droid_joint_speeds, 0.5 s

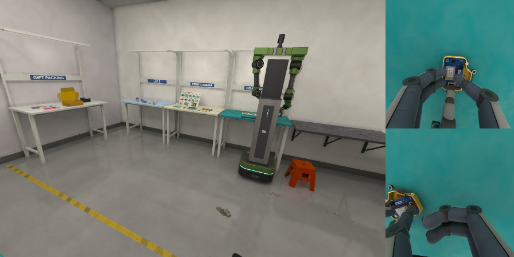R joints 13 -9 79 44 -89 66, 354 -190 822, -4 11 -99, 6 -99 -12, 37, tips 0 -75 145, 12 -22 97, -12 -22 97. L joints -60 2 73 -41 -70 -92, 335 -81 839, -1 1 -100, 96 27 -1, 13, tips 0 15 146, 12 -14 146, -12 -15 147. Torso joints 818. Base. Camera -2362 141 1369, 89 34 -31, 38 -92 5

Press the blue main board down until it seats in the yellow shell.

[0.02, 0.01, 0.01, -0.02, -0.02, -0.01, 0.71, 0.000, 0.000, 0.000, 0.000, 0.000, 0.000, 0.000, 0.000, 0.000, 0.00, 0.00, 0.00, 0.00, 0.00, 0.00, 0.90, 0.000, 0.000, 0.000, 0.000, 0.000, 0.000, 0.000, 0.000, 0.000, 0.000, 0.000, 0.000, 0.000]
